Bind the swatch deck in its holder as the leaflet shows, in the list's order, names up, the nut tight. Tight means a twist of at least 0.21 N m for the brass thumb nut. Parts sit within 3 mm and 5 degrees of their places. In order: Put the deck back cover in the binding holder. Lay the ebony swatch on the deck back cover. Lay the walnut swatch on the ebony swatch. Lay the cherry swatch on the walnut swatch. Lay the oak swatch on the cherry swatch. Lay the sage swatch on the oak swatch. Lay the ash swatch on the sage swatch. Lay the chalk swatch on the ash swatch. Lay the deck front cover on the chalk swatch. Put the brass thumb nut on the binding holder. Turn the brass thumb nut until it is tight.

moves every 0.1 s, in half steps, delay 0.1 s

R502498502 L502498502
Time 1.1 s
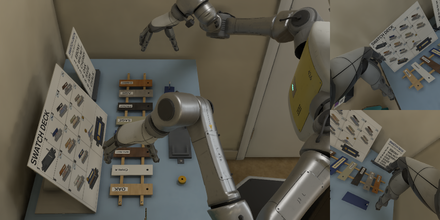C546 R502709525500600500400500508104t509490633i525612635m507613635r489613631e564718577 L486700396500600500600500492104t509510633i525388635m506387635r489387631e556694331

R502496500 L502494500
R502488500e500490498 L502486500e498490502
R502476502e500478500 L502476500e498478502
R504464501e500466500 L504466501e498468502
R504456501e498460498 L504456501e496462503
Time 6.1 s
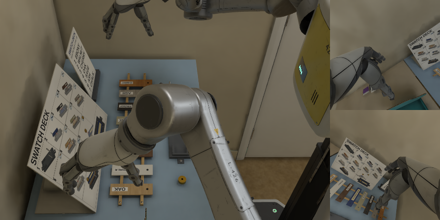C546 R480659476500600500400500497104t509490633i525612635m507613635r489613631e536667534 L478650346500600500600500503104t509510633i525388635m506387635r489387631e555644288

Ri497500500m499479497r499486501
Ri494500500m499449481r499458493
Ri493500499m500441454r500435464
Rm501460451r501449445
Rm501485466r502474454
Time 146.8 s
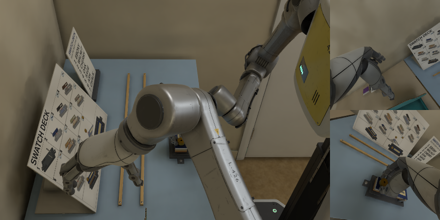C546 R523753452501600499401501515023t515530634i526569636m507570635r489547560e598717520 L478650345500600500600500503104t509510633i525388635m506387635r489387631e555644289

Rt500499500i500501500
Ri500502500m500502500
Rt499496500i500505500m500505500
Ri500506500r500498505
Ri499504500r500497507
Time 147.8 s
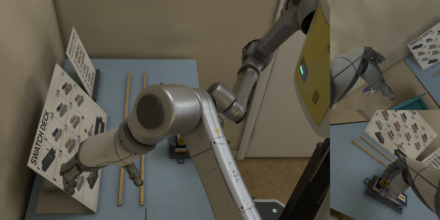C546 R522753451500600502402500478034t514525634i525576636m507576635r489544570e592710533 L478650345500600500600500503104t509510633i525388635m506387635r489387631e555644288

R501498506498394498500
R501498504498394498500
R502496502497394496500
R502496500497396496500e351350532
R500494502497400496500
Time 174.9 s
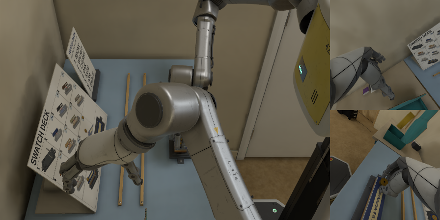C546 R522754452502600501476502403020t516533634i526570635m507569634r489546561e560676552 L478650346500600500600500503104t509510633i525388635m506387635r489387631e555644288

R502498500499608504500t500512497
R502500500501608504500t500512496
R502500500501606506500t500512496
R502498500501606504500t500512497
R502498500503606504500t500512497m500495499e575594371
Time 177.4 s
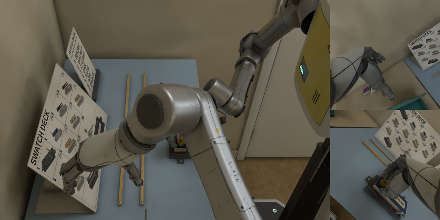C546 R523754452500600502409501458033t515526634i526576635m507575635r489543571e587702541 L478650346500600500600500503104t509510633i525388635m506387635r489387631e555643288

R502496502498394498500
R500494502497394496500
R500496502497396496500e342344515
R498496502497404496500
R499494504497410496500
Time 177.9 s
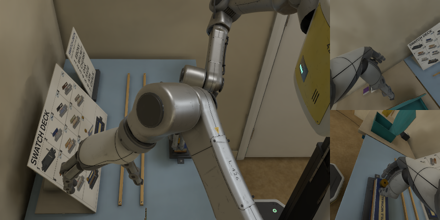C546 R523754452499600502483501402033t515526634i526576635m507575635r489543571e552667551 L478650346500600500600500503104t509510633i525388635m506387635r489387631e555643288

R497494505499416496500e356354417
R495496505502422498500
R498494502502422498500e430454421
R504494499501412496500
R506494499501400496500
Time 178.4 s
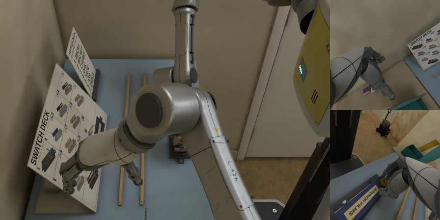C546 R522754452498600500555501416033t515526634i526576635m507575635r489543571e528647534 L478650346500600500600500503104t509510633i525388635m506387635r489387631e555644288

R504496499502396498500e461518413
R502498498502394498500
R502500498504394497500e462506399
R502500498504396499500t500501500
R502500498502396500500t501504500i500496500m500496500e473498405
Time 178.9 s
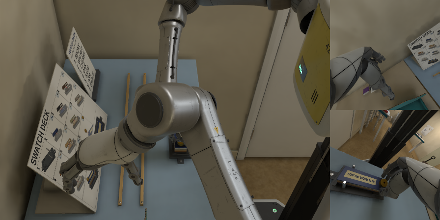C546 R522754452500600499600500496033t515526634i526576635m507575635r489543571e518650512 L478650346500600500600500503104t509510633i525388635m506387635r489387631e555643288

R502500500502400500500
R500500502502432502500t501504500i500496500m500496500
R502500502502476502500t501503500i500496500m500496500
R501498504502532502500t500503500i500496500m500496500e502502514
R501498504500578500500t500501500i499500500m499500500
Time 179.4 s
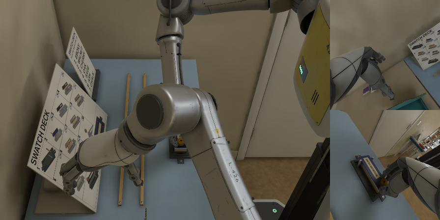C546 R522754451500600500588500548023t515531634i526571635m507570635r489543571e516649503 L478650346500600500600500503104t509510633i525388635m506387635r489387631e555643288

R501500504500600500500t500506498i499499499m500499499r500500499e518504572
R503500504500606500500t501511497i499496499m500496498r500500497
R503498504498606500500t501513496i499495499m500495498
R503498504498604500500t501512497i499494499m500494498r500500497e536500589
R503498504498604500500t501512497r500500497
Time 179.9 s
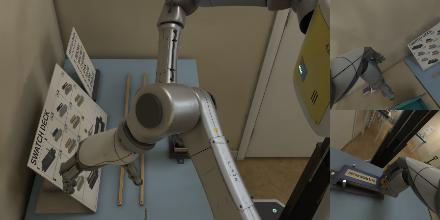C546 R522754452500600501592501461021t516533633i525570635m507570635r489543568e523650524 L478650346500600500600500503104t509510633i525388635m506387635r489387631e555643288

R503500504498604500500t500512497m500494498r500500497e536484577
R503500504498594502500t500512497r500500497
R503500504498582502500t500512497r500501497
R506500501496574501500t500512497r500501497e556536567
R506500499496574501500t500511497r500501497e598594587
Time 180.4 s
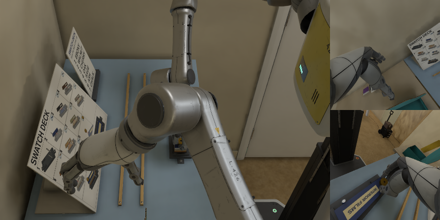C546 R522754452500600502532502405020t516533634i526570635m507569635r489544563e533649540 L479650346500600500600500503104t509510633i525388635m506387635r489387631e555643288

R506498501496576503500t500512496r500501498
R507500503499582504500t500513496
R504500501499594504500t500513496r500502499
R504498499499604504500t500512496
R502498500499608504500t500512496
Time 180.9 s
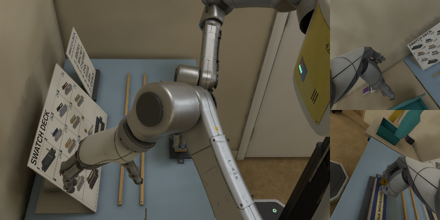C546 R522754452502600501458501409020t516533634i525569635m507569635r489546561e568683552 L478650346500600500600500503104t509510633i525388635m506387635r489387631e555643288

R502500500501606504500t500512497
R502500500501606504500t500512497
R502498500501608504500t500512497e593610391
R502498500503608504500t500512497
R502500502505590503500t500508498i500497499m499496499
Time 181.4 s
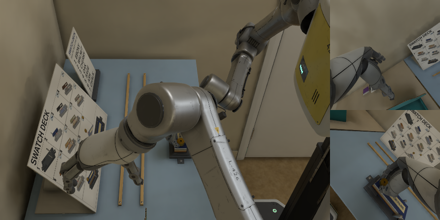C546 R523754452501600499401501483021t516532634i526569635m507570635r489547560e595713528 L478650346500600500600500503104t509510633i525388635m506387635r489387631e555644288

R504498499502552502500t500502500i500499500m499500500
R502498500502518502500t500499500i500501500m500501500
Rm501501500
Ri500501500m501501500
Rt500499500i500502500m500502500
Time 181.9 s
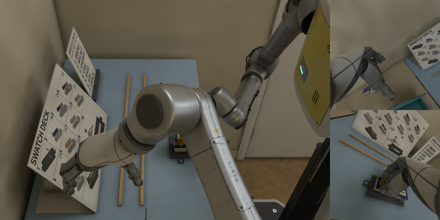C546 R523754452500600500401500515024t515531634i526570635m507571635r489547560e599718519 L478650346500600500600500503104t509510633i525388635m506387635r489387631e555644289

Rt499497500i500505500m500504500
Rt499496500
Rr500499502
Rm500501500r500498505
R502498502500484500500t500499500m500501500r500499506
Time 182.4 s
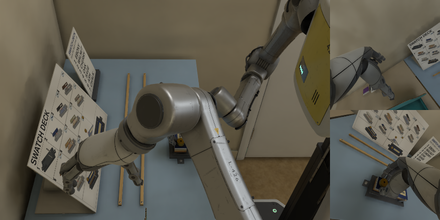C546 R523754452500600500401500515032t515527634i526575635m507575635r489546561e599718519 L478650346500600500600500503104t509510633i525388635m506387635r489387631e555644288

R502498502500444500500r500499506e464458575
R501498504500410500500r500499505
R501496506498398500500r500498504
R501494506498396498500r500499503e407392609
R503494504498394498500
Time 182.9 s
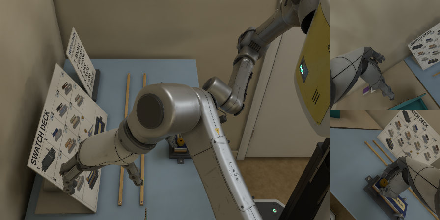C546 R523754452499600501412500453033t515526634i526575635m507575635r489544570e584700543 L478650346500600500600500503104t509510633i525388635m506387635r489387631e555644288

R500496502497394496500
R500496502497396496500
R500494502497400496500
R501494504497406496500
R499496504497414496500
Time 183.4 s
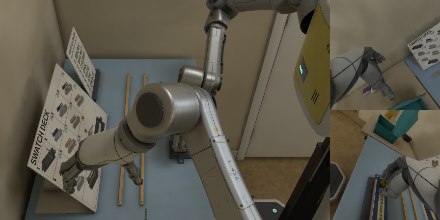C546 R523754452499600501487501401033t515526634i526575635m507575635r489544571e550665550 L478650346500600500600500503104t509510633i525388635m506387635r489387631e555644288

R497496505499422496500
R495494505502426498500e399408410
R498494502502426500500t500499500e448476436
R506494497502416498500
R506496499501404496500
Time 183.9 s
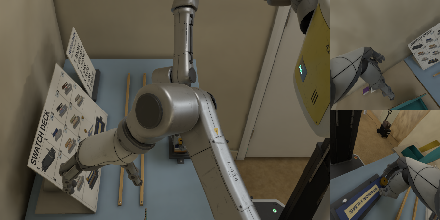C546 R522754452498600500555501416033t515526634i526575635m507575635r489544571e528648534 L478650346500600500600500503104t509510633i525388635m506387635r489387631e555644288

R504496497501396496500
R502498498502394498500e459512404
R499498496502394500500
R502500498504394499500t500501500i500499500m500499500e467502400
R504502499504394499500t501505500i500496500m500496500
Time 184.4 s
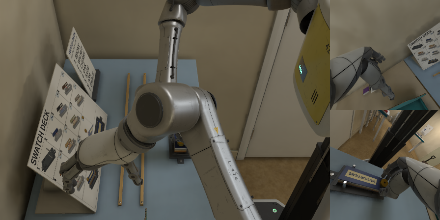C546 R522754452500600499600500496034t514525634i526575635m507575635r489544571e518651512 L478650346500600500600500503104t509510633i525388635m506387635r489387631e555644288

R502500500502400500500i500495500e479496412
R502498502502434500500t501504500i500495500m500495500
R502500502502472502500t501504500i500495500m500495500
Rt500501500i500499500m500499500
Rt500504499i499498499m499499499r500500499
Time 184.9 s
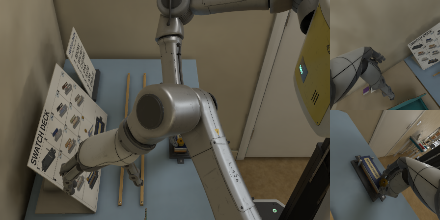C546 R522754452500600500586500552023t515531634i526569635m507570635r489544571e515650501 L478650346500600500600500503104t509510633i525388635m506387635r489387631e555643288

Rt501509497i499496498m499497498r500500497
Rt501513496i499494498m499495498
R502498502500506500500t501512497m500495498r500500497
R503498504500538500500t500511497i499494499m500494498r500500497
R503498504500578500500t500511497r500500497
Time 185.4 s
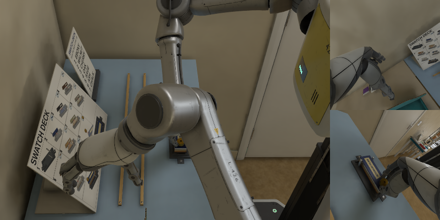C546 R522754451500600500588500548020t516533633i526569635m506569634r489544568e516650503 L478650345500600500600500503104t509510633i525388635m506387635r489387631e555643288

R503498504498600500500t500511497r500500497e519506574
R503498504498604500500t500512497r500501497
R503498504498606500500t500512497i499494498r500501497
R503498504498606500500t500512497r500501497e536498589
R503498504498606500500t500512497
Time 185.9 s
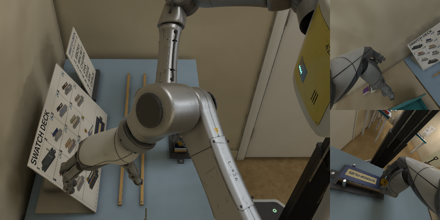C546 R522754452500600501592501461020t516532634i526568635m506569634r489545563e523650524 L478650346500600500600500503104t509510633i525388635m506387635r489387631e555644288

R503500504498604500500t500512497r500501498
R501500504498594502500t500512497e534484565
R500500502498584502500t500512497i498496499m500493498r499502499
R502500500496578501500t499511497m500492498e560538567
R504500499496576501500t499511497e604598584
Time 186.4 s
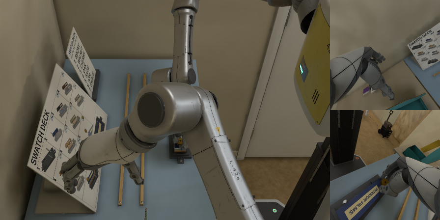C546 R522754452501600502531502405020t516533634i526567634m507571635r489546560e534651542 L479650346500600500600500503104t509510633i525388635m506387635r489387631e555643288

R502500502496580503500t499512496
R502500502499586504500t499513496
R502500502499596504500t499512496
R502500500499604504500t499512497
R502500502501608504500t499512497
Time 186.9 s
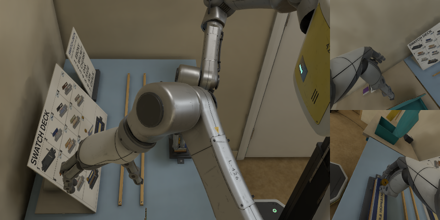C546 R523754452502600500455501411020t516533634i525568635m507571635r488547560e570685551 L478650346500600500600500503104t509510633i525388635m506387635r489387631e555643288

R502500502501608506500t499512497
R500500502503608506500t499511497e612620406
R501500504503608504500t498510497i500497499m499491496
R501500504503606504500t498510497e571592370
R501502506502584502500t499505499i500499500m500495499
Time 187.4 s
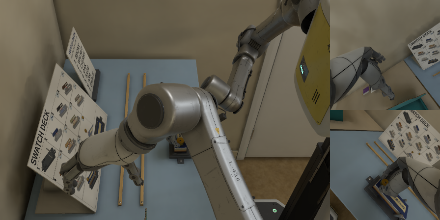C546 R523754451501600499401501486019t516533634i526567634m507571636r488547560e597714526 L478650345500600500600500503104t509510633i525388635m506387635r489387631e555644288

R503500506504544501500t500501500i499500500m501500500
R503498504t500501500i499500500
R503500504502502502500t500500499m500502500
Ri499500499
Rt500500499i499501499m500502500
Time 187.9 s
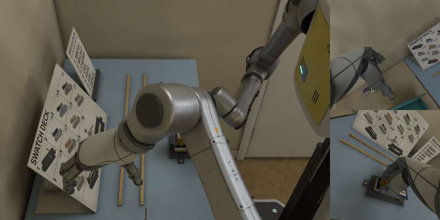C546 R523754452500600500401500515023t515531634i526569635m507572636r488547560e600718519 L478650346500600500600500503104t509510633i525388635m506387635r489387631e555644289

Rt499497500i500504500m500505500
Rt499496500i500504500
Rt500497500
Rt500499500i500501500
R502498502500480500500m500499500r500499502
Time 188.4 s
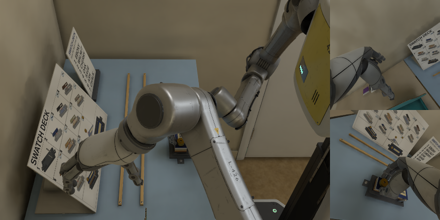C546 R523754452500600500401500515032t515527633i525574635m507577636r488547560e600718519 L478650346500600500600500503104t509510633i525388635m506387635r489387631e555644288

R500496502500444500500t500499501i500501501r501497506e466460575
R501496504500418500500r501497507
R501498504498408498500r501498507
R503500504498408498500t500499500i500501500r500499505e418406601
R501498504498408498500r500500504
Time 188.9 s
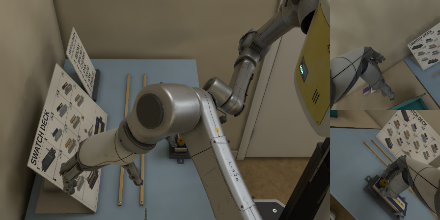C546 R523754452500600501410500457033t515526634i525575636m507576636r490544568e586702542 L478650346500600500600500503104t509510633i525388635m506387635r489387631e555644288

R501498504498428498500
R500498502496464499500
hold
R504498501
Rm499499500
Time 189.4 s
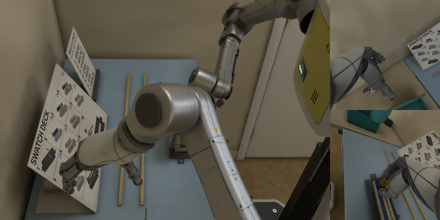C546 R522754452500600500435500424034t514526634i525576635m507576636r489544571e577691550 L478650346500600500600500503104t509510633i525388635m506387635r489387631e555644288

hold
R500500502
Rt501503500i500496500m500496500
Rt501507500i500495500m500494500
Rt502510500i500495500
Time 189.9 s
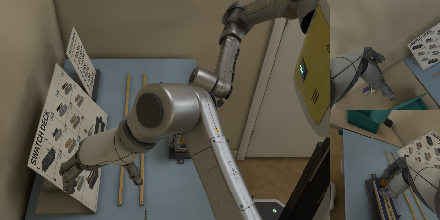C546 R522754452500600500435500424031t515527634i525574635m506573636r489544571e577691550 L478650346500600500600500503104t509510633i525388635m506387635r489387631e555644288

Rt501504500i500495500m500494500
Rt500499500i500495500
Rt500505498i500497499m500497498
Rt502517495i499494497m500494496r500500497
R502500502t503527491i498490496m500490495
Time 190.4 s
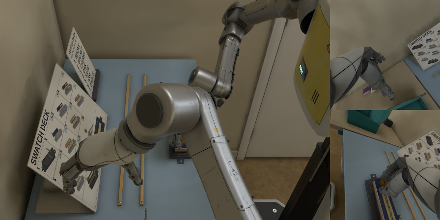C546 R522754452500600500435500424021t515531634i526569635m506568635r489544571e577691550 L478650346500600500600500503104t509510633i525388635m506387635r489387631e555644288

Rt503528490i498488496m500489495r500500497
Rt502526491r500500497
Rt502525491i498487496r500500497
Rt502524491r500500497
Rt501517494i499490497m499492497r500500497
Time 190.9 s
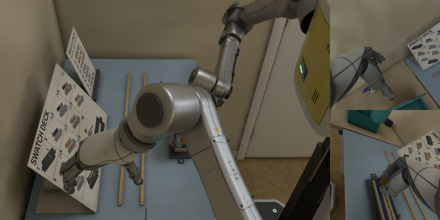C546 R522754452500600500435500424019t516534634i526570635m507568635r489544565e577691550 L478650346500600500600500503104t509510633i525388635m506387635r489387631e555644288

Rt501517495r500501497
R502498500500502500500t501517495r500501497
R502498502500516500500t501517495m500493498
R502498502500530500500t501517495r500501498
R504498499500538500500t501519494
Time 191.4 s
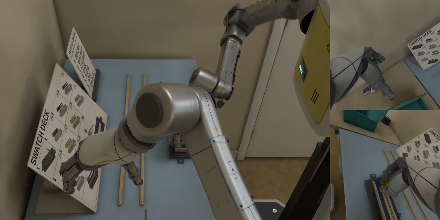C546 R522754452500600500427500432019t516533634i527570635m506567635r489545561e581695548 L478650346500600500600500503104t509510633i525388635m506387635r489387631e555644288

R504498499500540500500t502521493i497489497m500492497r499501499
R504500499500540502500t502524491i497488496m500490495r499501499
R502500500502540502500t502525491i497487496m500488495
R502498500502540500500t502525491
R502500502500540500500t502525491
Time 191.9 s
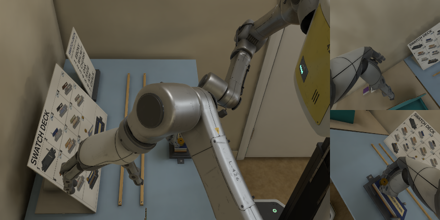C546 R523754452501600500408501462019t516533634i526568635m507569635r488546560e591706538 L478650346500600500600500503104t509510633i525388635m506387635r489387631e555644288

R502500502500540502500t502525491i498489497e525534455
R502500502502540502500t502525491
R501500504502542500500t502525491i497490497m499486494
R501500506502542500500t502525491m499485494
R501500506502540500500t502525491i498492497m498484493
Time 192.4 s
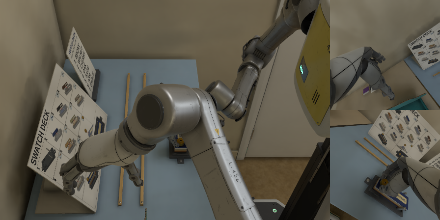C546 R523754451500600500400500497019t516533634i526566635m508571636r488546560e597715525 L478650345500600500600500503104t509510633i525388635m506387635r489387631e555644288

R501502508502538500500t503525491
R503498504498486500500t503525491i498492497
Rt503525491m500486494
Rt503525491i497491497
Rt503525491i498490497
